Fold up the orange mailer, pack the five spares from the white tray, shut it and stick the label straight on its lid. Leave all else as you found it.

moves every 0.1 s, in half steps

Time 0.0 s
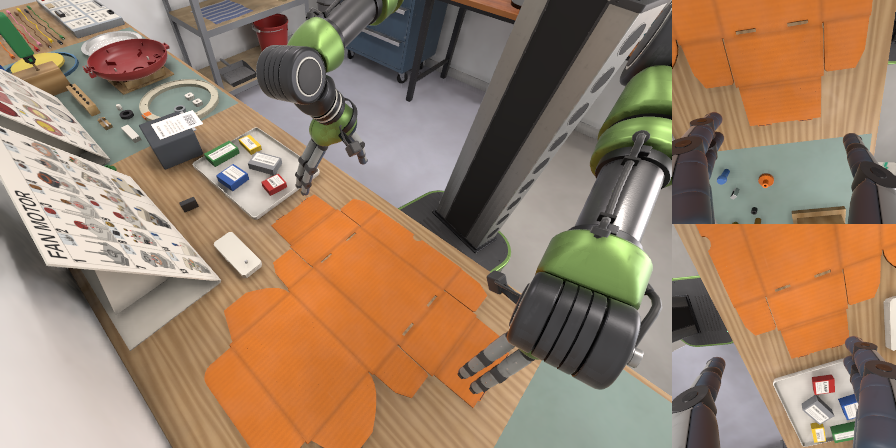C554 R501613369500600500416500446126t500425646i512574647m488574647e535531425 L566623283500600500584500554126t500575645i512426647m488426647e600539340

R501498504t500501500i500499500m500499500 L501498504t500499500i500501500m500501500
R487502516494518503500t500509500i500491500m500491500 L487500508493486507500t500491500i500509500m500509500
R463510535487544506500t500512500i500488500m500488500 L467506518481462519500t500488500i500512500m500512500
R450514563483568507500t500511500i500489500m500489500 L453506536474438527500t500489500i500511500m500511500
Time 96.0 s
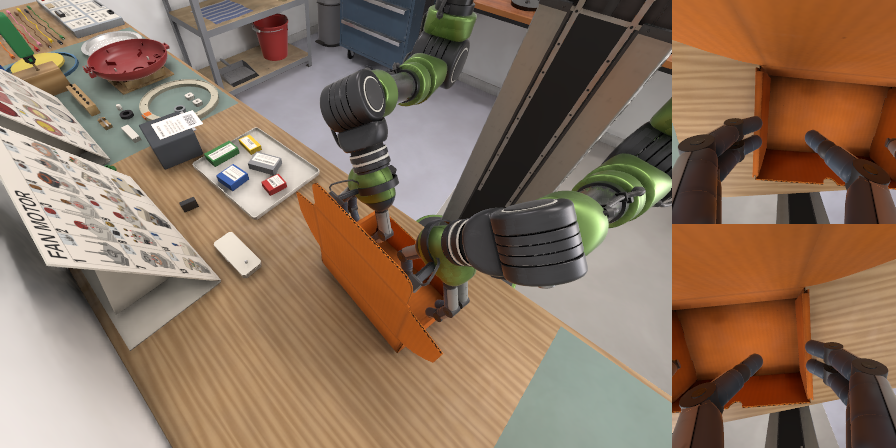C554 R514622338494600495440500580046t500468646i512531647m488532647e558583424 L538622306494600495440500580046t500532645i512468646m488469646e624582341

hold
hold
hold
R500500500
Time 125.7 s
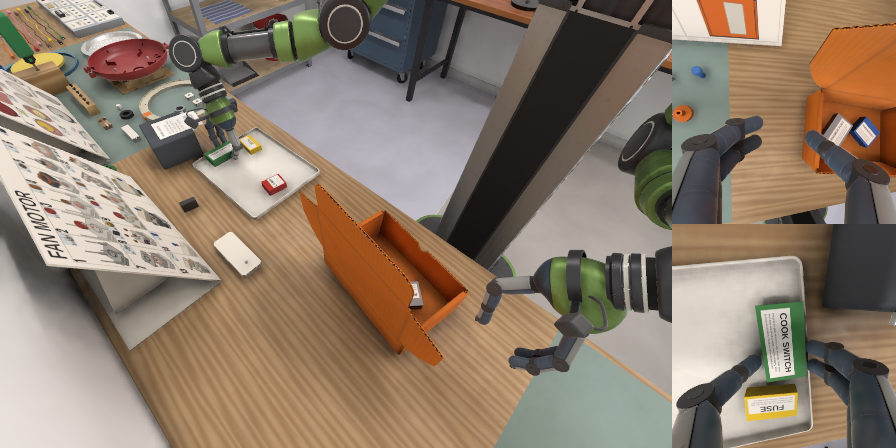C554 R428641420488599505429488570048t500467645i512531647m488532647e506564431 L559609284459590484441487579046t500532645i512469647m488468647e637583349

Rt500505500i500495500m500495500
R504494499t500505500i500495500m500495500
R508470497t500499500i500499500m500495500
R512440488498502502500m500494500
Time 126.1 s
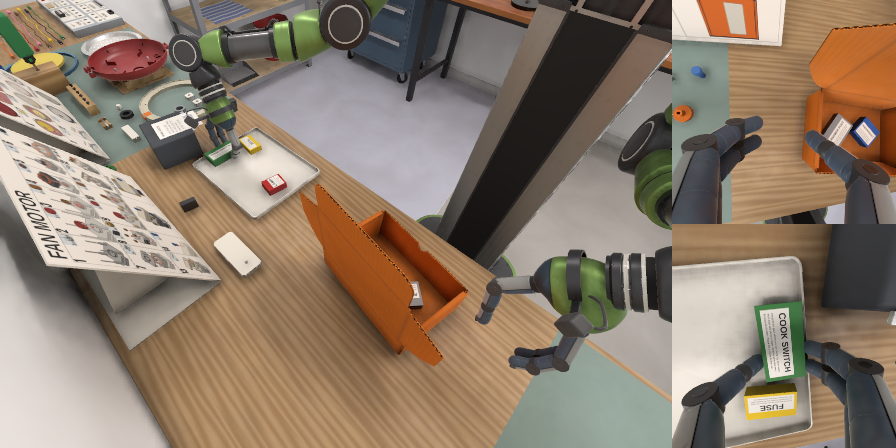C554 R428641420488599505429487570042t500470646i512529647m488529647e507565431 L559609284459590484441487579046t500532645i512469647m488468647e637583349

R522404464495512509500t500507499i500495499m500496499
R531388442494518513500t500515496i500490497m500494498
R531408444494518513500t500520494i500487497m500490497
R522442464t500515495m500487496
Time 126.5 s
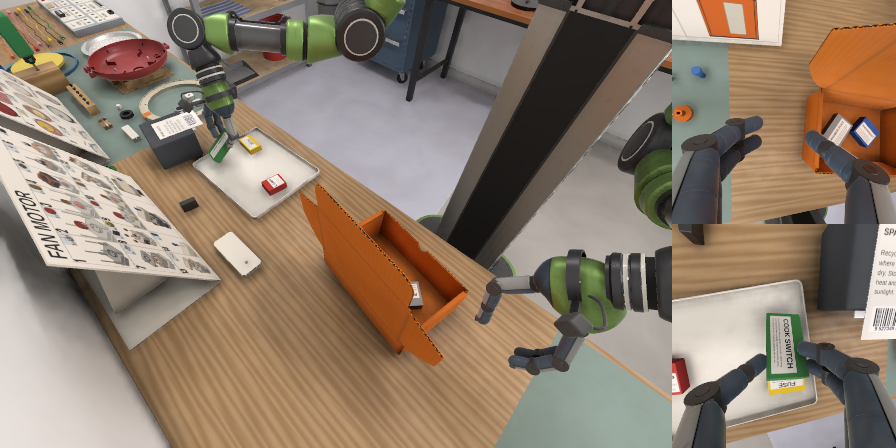C554 R431626414483598504435486575033t500475644i512520645m488531647e515570429 L559609284459590484441487579046t500532645i512469647m488468647e637583349

Rt500513496i500493498m500481495
R503490495t500511497i500496499m500479495
hold
hold
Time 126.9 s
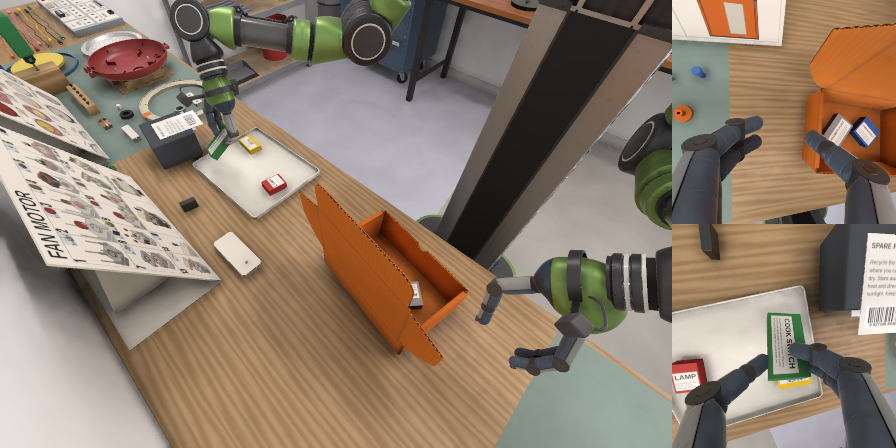C554 R432624412481598504437485576029t500477644i512514643m488531647e518571429 L560609284459590484441487579046t500532645i512469647m488468647e637583349

R537494479497502507500
R572490457494502513500
R603488438491502520500
R616486429490502522500
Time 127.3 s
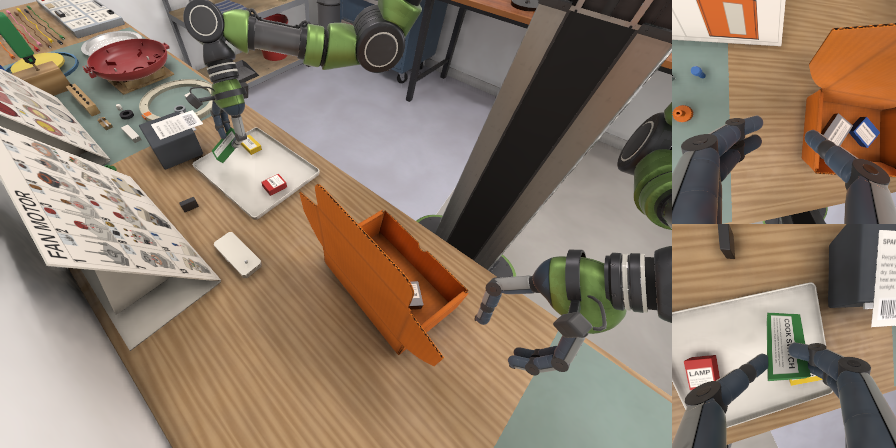C554 R439623407477597502439484577029t500476644i512513643m488531647e527576428 L559609284459590484441487579046t500532645i512469647m488468647e637583349

R622486428490502522500
R622486428490504522500
R620488429490504522500
R620488429488504522500
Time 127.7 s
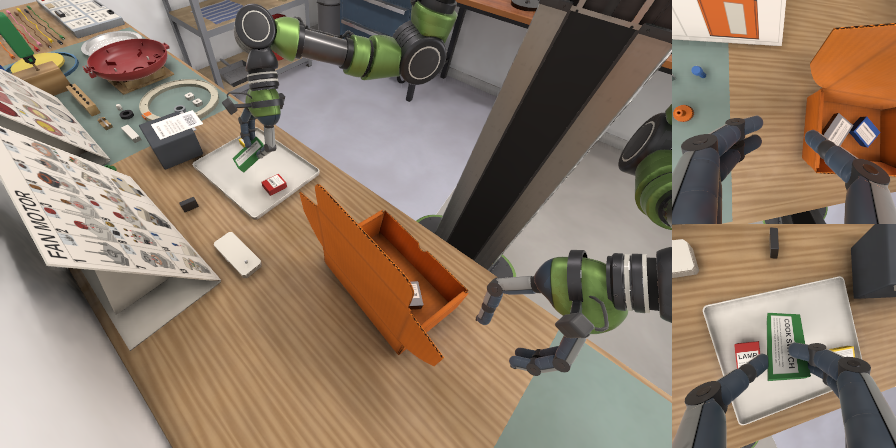C554 R457621396465594498442481579029t500476644i512513643m488531647e549582428 L560609284459590484441487579046t500532645i512469647m488468647e637583349

R619488427488502522500
R617488427488502522500
R617488425490502522500
R615488424490502522500
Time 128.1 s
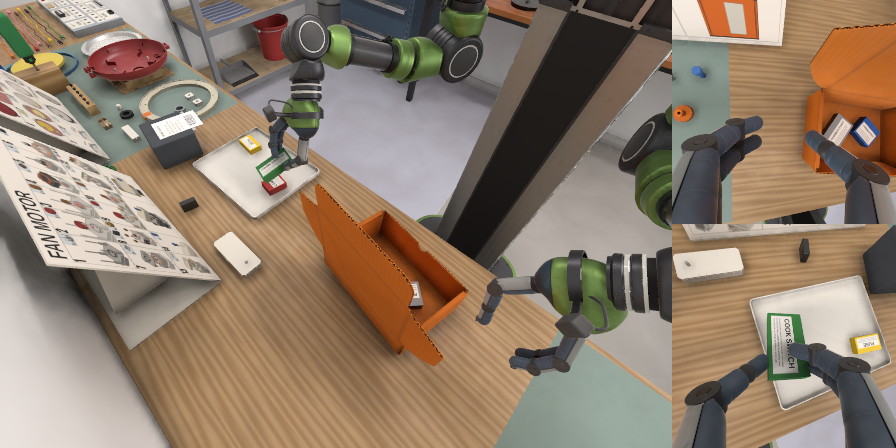C554 R474619384454589493446478581029t500476644i512513643m488531647e569583434 L560609284459590484441487579046t500532645i512469647m488468647e637583349

R614490422490502522500
R612490420490502522500
R609490416489502520500
R607490415489502520500
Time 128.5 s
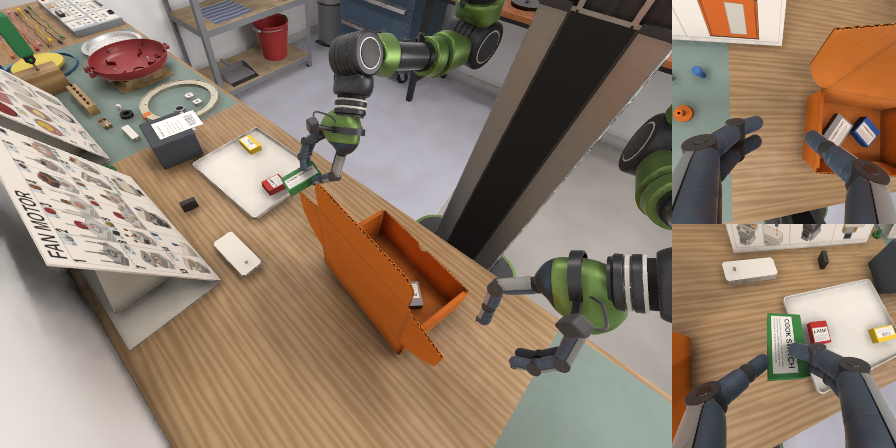C554 R491618372444582490450476583029t500476644i512513643m488531647e580581445 L560609284459590485441487579046t500532645i512469647m488468647e637583349

R604492409489502518500
R600494406489500516500
R595496401491500516500
R592498397490500514500
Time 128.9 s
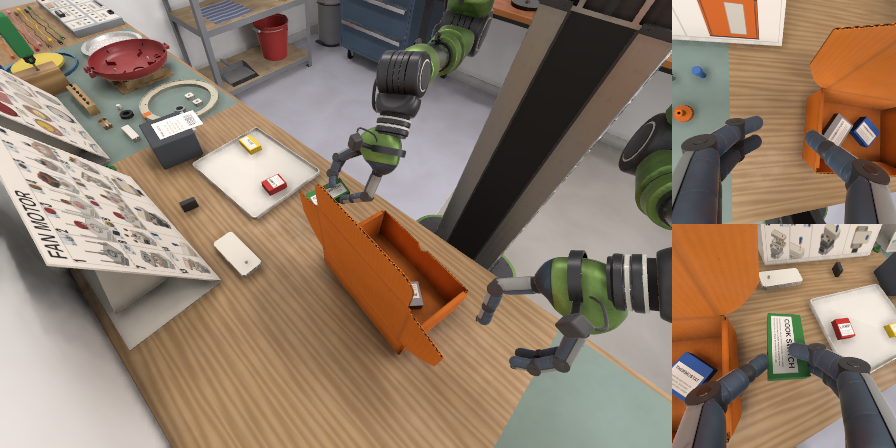C554 R506617358437576488453475585029t500476644i512513643m488531647e576580453 L560609284459590485441487579046t500532645i512469647m488468647e637583349

R589500393492500514500
R587504392492500512500
R583516394492500512500
R577532402493500509500
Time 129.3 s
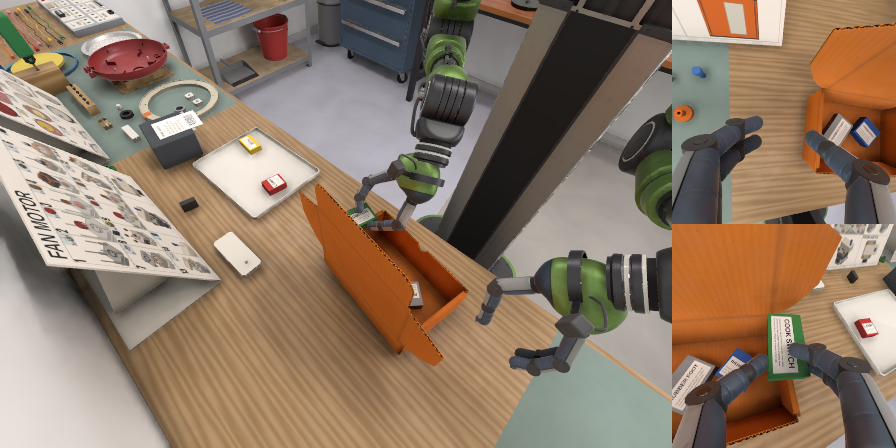C554 R518617341431571485456475586029t500476644i512513643m488531647e567582449 L560609284459590484441487579046t500532645i512469647m488468647e637583349

R558564425495500507500
R538586451497500505500t500511498m500479494
R520576474
R509548490
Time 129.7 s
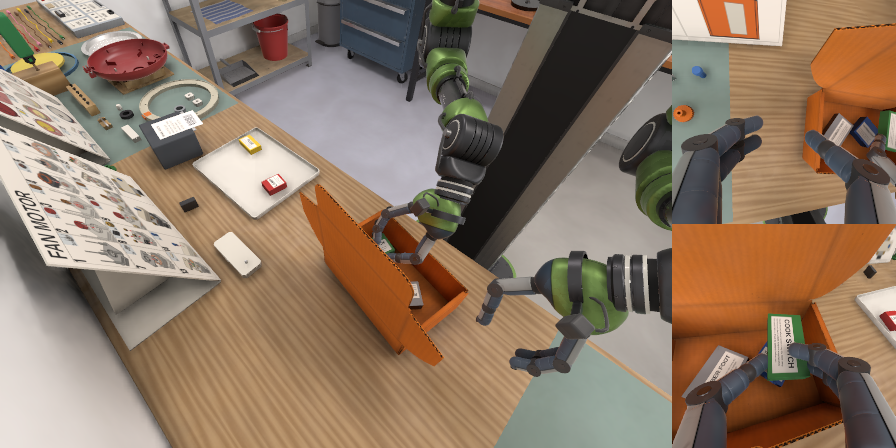C554 R525628331429568485457475587029t500476645i512513643m488530647e564583441 L560609284459590485441487579046t500532645i512469647m488468647e637583349

hold
hold
hold
hold
hold
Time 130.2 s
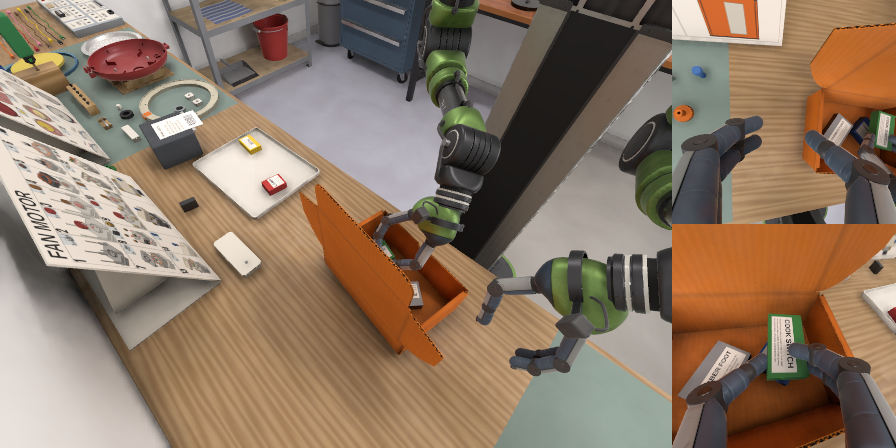C554 R526631331429569484457475587029t500475645i512513643m488530647e564583441 L560609284459590485441486579046t500532645i512469647m488468647e637583349

hold
R498498502
hold
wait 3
R500514502
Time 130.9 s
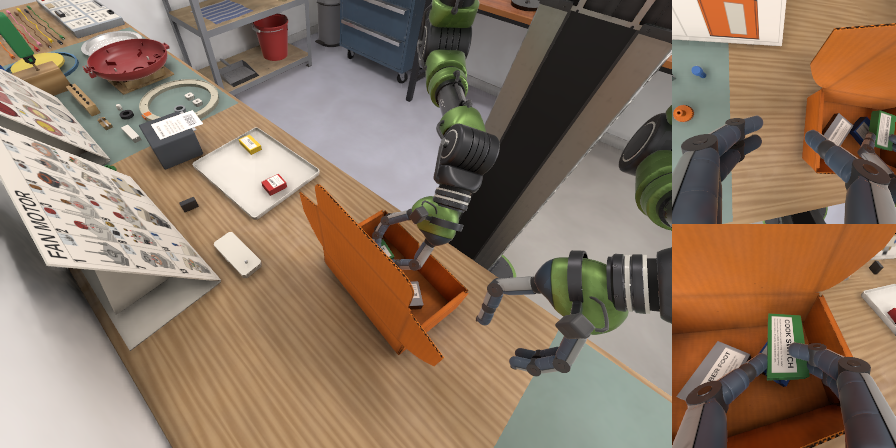C554 R526631331429569484457475587029t500475645i512513643m488530647e564583441 L560609284459590485441487579046t500532645i512469647m488468647e637583349

R502526502
R502532502
R502530502
hold
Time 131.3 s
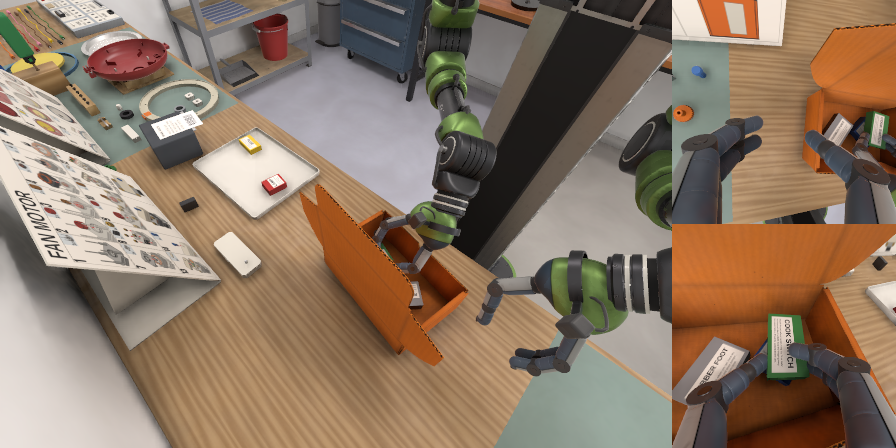C554 R526634331429568484457475587029t500475645i512513643m488530647e564583441 L560609284459590485441487579046t500532645i512469647m488468647e637583349

hold
hold
hold
R500502502t500509497m500485496
Rt500503499m500495499
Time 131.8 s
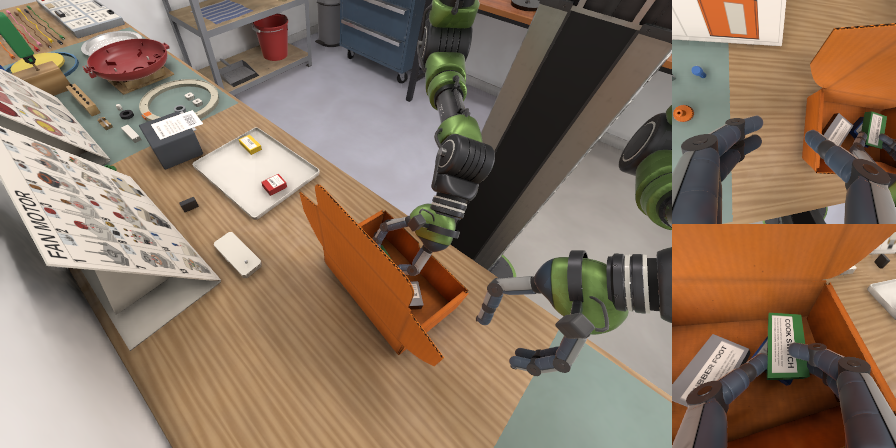C554 R526636331429568484457475587029t500475645i512513643m488530647e564583441 L560609284459590485441487579046t500532645i512469647m488468647e637583349

Rt500499500i500501500m500501500
Rt500497500i500502500m500502500
Rt500496500i500504500m500502500
Rt500496500i500505500m500503500
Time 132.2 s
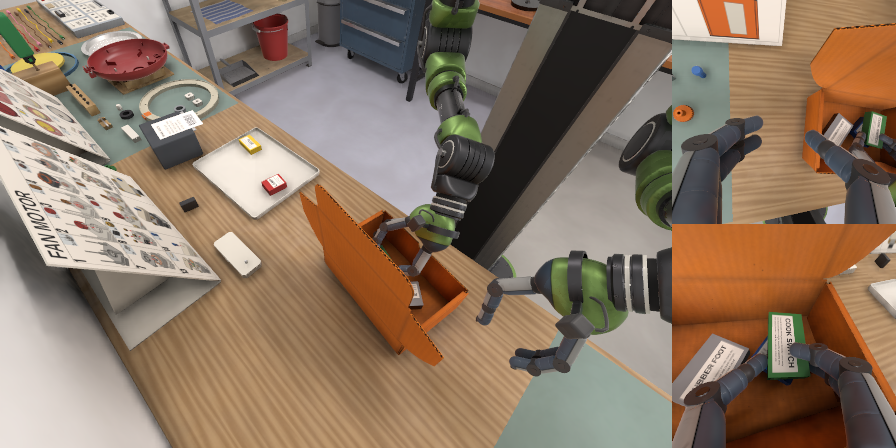C554 R526636331429569484457475587033t500474645i512514643m488533647e564583440 L560609284459590485441486579046t500532645i512469647m488468647e637583349

Rt500487501i500518503m500510500
Rt500485501i500518503m500507500
R500500502t500485501i500516503m500503500
Rt500487500m500497500
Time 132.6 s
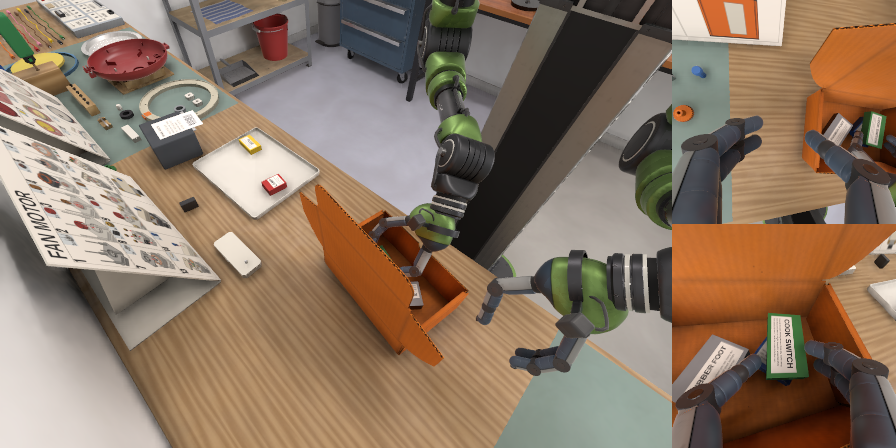C554 R526636331429568484457475587052t500466645i512531646m488540647e564583441 L560609284459590484441487579046t500532645i512469647m488468647e637583349

Rt500488500m500497500
Rt500496500i500502500
R500490502t500504500
R500452502t500506501
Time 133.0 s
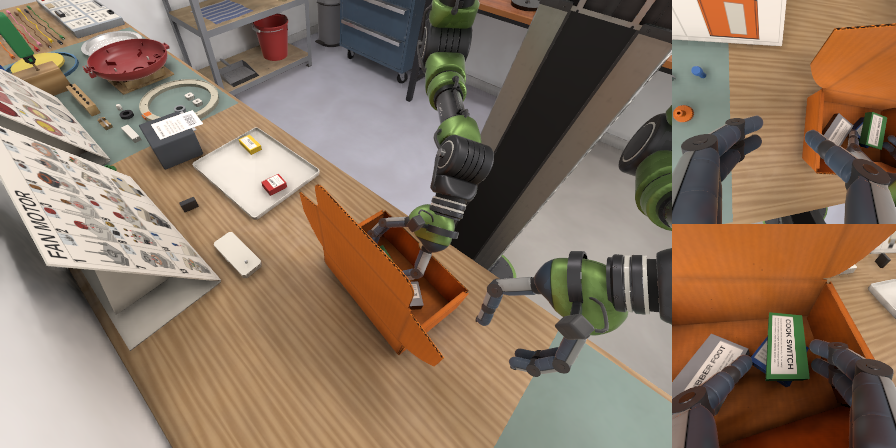C554 R525636331429569484457475587063t500457645i512536647m488537647e564583441 L560609284459590485441486579046t500532645i512469647m488468647e637583349

R499410508498502500500t500505500
R483386529497510496500
R465390559494520491500
R445420591491532485500
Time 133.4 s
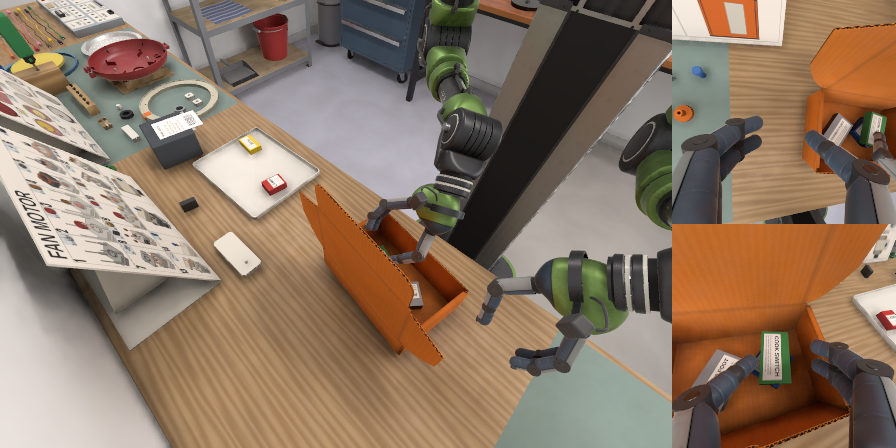C554 R524622334430570486459477588058t500462645i512537647m488537647e564582443 L560609284459590485441486579046t500532645i512469647m488468647e637583349

R430450613489542484500
R420476625487546482500
R414492628486548480500
R410500627486550480500
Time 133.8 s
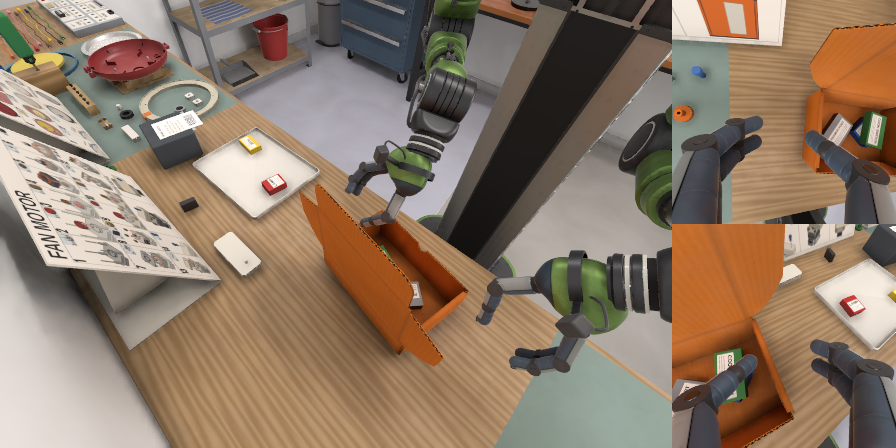C554 R512616351435576496478486596058t500462645i512537647m488537647e570580453 L560609284459590485441486579046t500532645i512469647m488468647e637583349

R406504626486550480500
R401504622486550480500
R399504621486550480500
R394504618487550482500
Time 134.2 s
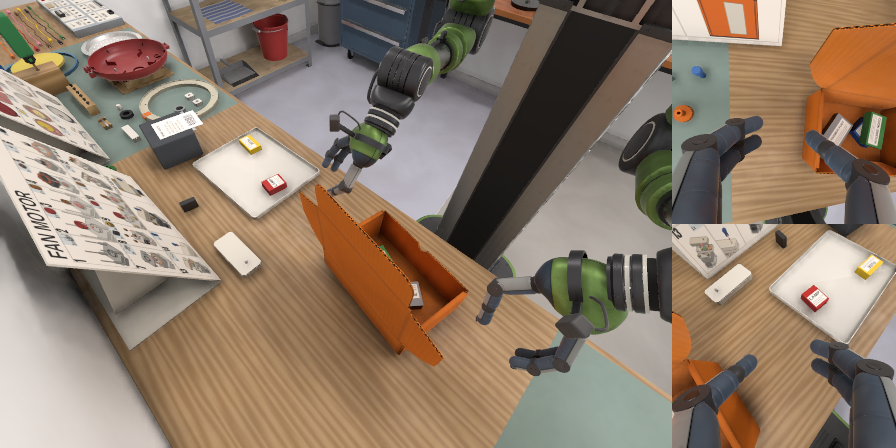C554 R498617370445583506502495600058t500462645i512537647m488537647e580579454 L560609284459590485441486579046t500532645i512469647m488468647e637583349

R392504616489550482500
R390506614489548482500
R388504615486548480500
R386506615486548480500
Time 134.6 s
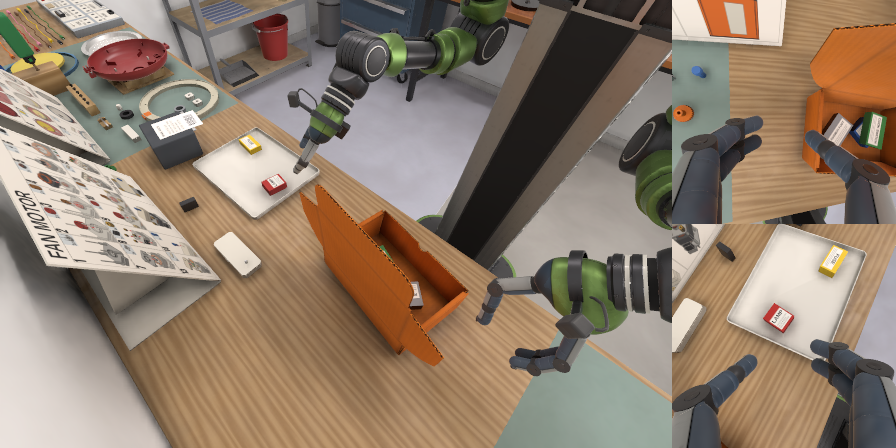C554 R482618387456589513527500596058t500462645i512537647m488537647e583580444 L560609284459590485441486579046t500532645i512469647m488468647e637583349

R385504613486548480500
R383504613488548480500
R383504613488548480500
R383504613488550480500
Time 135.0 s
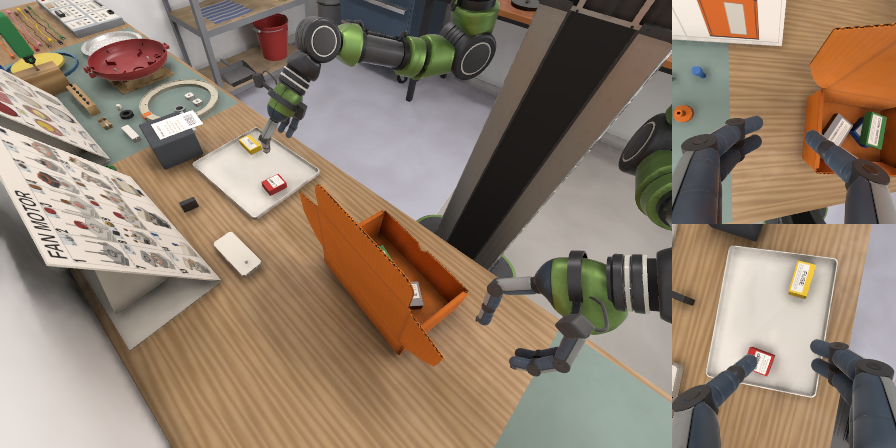C554 R465619404470594515550502586058t500462645i512537647m488537647e572583434 L560609284459590485441486579046t500532645i512469647m488468647e637583349

R385504613488550480500
R385504613488548480500
R391502610489546482500
R419500583492534487500
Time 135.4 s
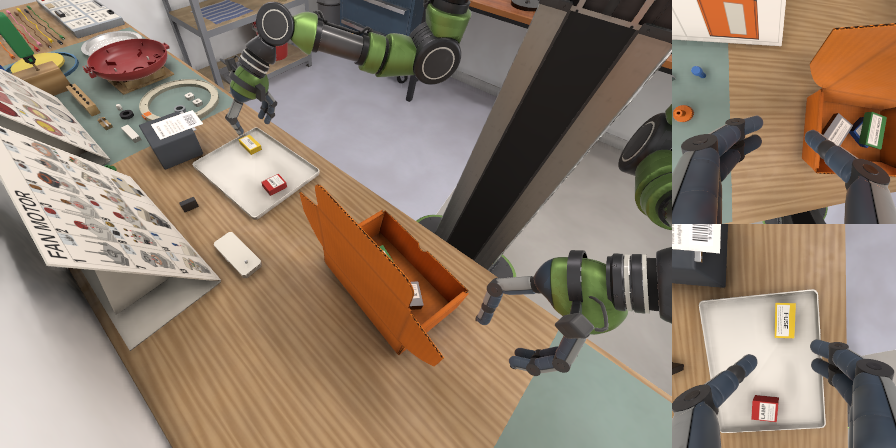C554 R447621421485598514571501571058t500462645i512537647m488537647e553583431 L560609284459590485441487579046t500532645i512469647m488468647e637583349

hold
hold
hold
hold
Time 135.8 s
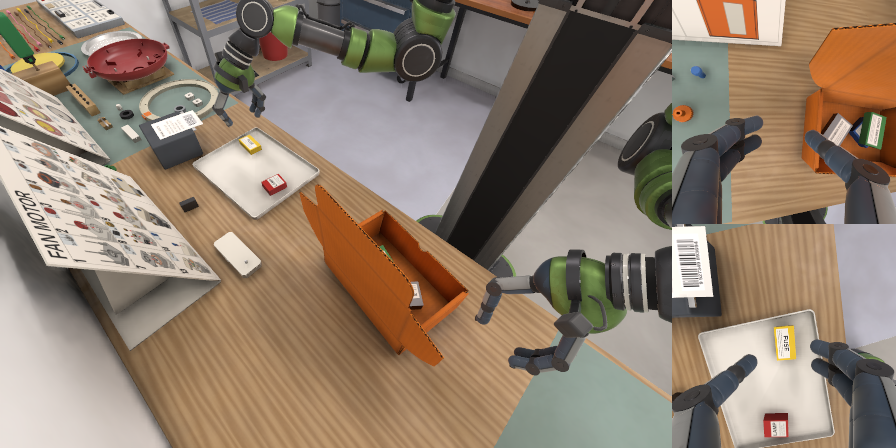C554 R442621427489599513577500564058t500462645i512537647m488537647e546582431 L559609284459590484441487579046t500532645i512469647m488468647e637583349

hold
hold
hold
hold
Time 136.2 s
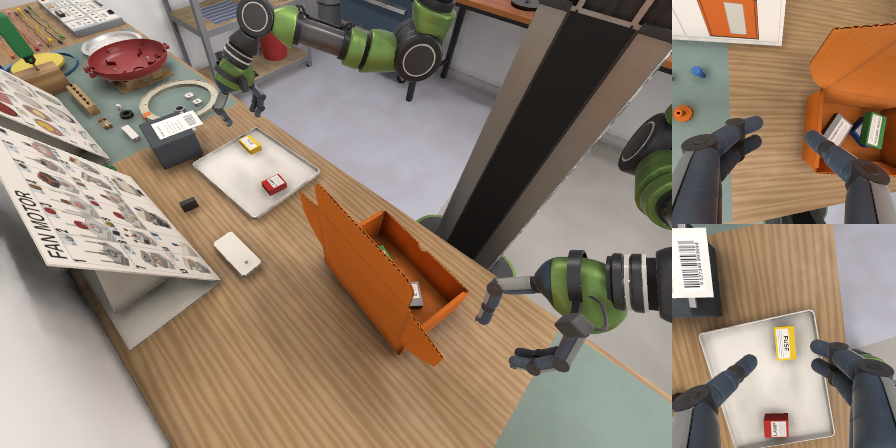C554 R441621427489598514577500564058t500462645i512537647m488537647e546582431 L559609284459590484441487579046t500532645i512469647m488468647e637583349

R502500500
hold
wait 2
R502520500498500498500t500499500i500501500m500501500
R502542502495500497500
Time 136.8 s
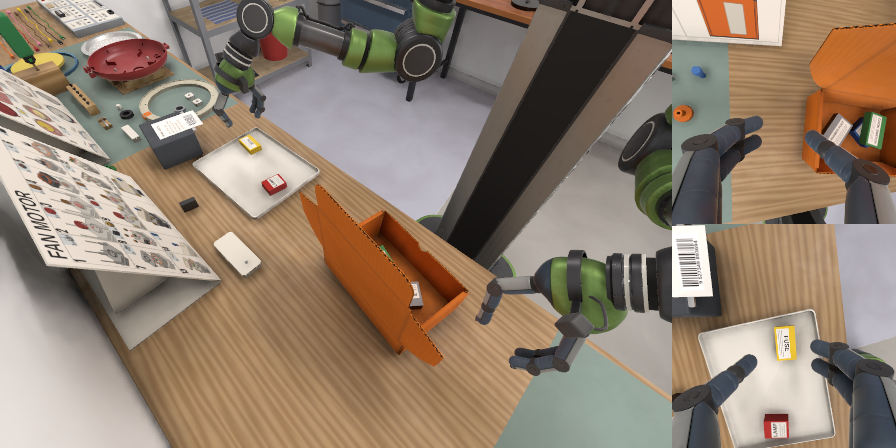C554 R441622427489599513577500564059t500462645i512537647m488538647e546582431 L560609284459590484441487579046t500532645i512469647m488468647e637583349

R502562502493502495500
R502570502493502493500i500501500
R502574502
R502574500
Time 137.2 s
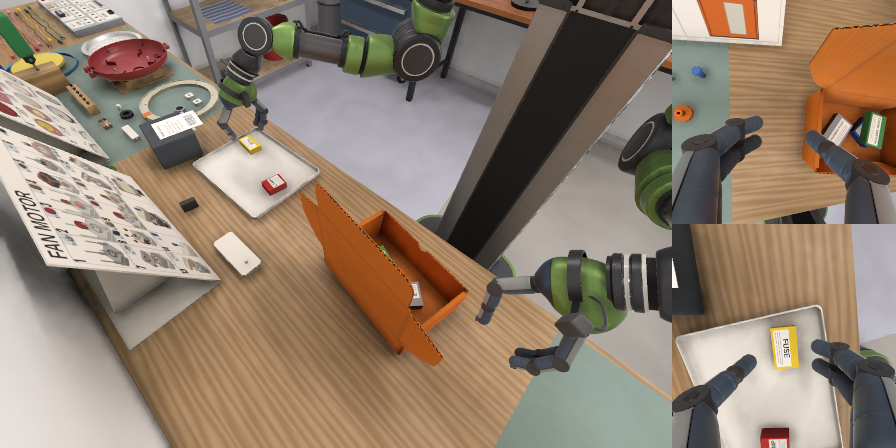C554 R441633427492599510577499564060t500461645i512538647m488538647e546582432 L560609284459590484441487579046t500532645i512469647m488468647e637583349

R502570500
R502560500
R502540502
hold
